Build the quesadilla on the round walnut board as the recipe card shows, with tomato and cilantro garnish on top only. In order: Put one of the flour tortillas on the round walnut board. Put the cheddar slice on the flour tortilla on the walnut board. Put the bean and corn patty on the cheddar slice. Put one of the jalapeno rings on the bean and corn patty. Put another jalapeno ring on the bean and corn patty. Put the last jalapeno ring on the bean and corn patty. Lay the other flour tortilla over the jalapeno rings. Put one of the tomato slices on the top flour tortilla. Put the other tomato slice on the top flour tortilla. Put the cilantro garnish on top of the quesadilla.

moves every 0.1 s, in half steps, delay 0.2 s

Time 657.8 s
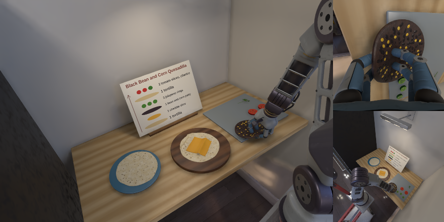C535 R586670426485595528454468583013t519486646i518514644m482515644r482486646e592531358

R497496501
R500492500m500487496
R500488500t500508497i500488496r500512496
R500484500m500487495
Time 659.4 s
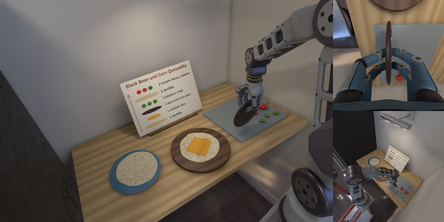C535 R575636436499600502451498587004t519493645i518512646m482512646r482493644e587529353

Rt500508496m500484493
Ri500485494
hold
hold
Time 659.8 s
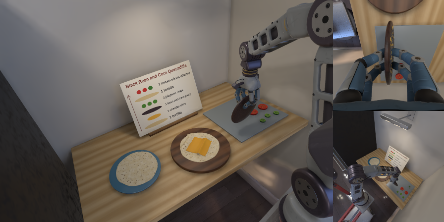C535 R574634436500600500451500587004t519493645i518512646m482513646r482493645e586530353

hold
hold
hold
R500500500
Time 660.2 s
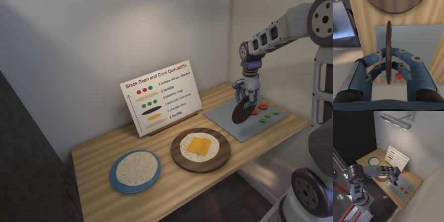C535 R574634436500600500451500587003t519493645i518512646m482513646r482493645e586530353

hold
hold
hold
hold
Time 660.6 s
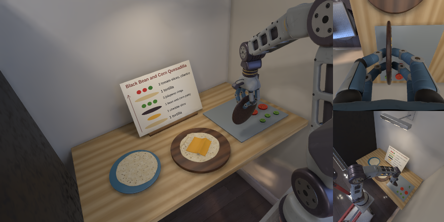C535 R574634436500600500451500587003t519493645i518512646m482513646r482493645e586530353

hold
hold
hold
hold
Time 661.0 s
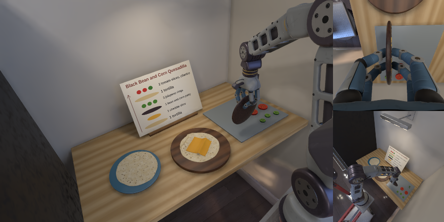C535 R574634436500600500451500587003t519493645i518512646m482513646r482493645e586530353

hold
hold
R459500490500490500500
R417500480500478500500
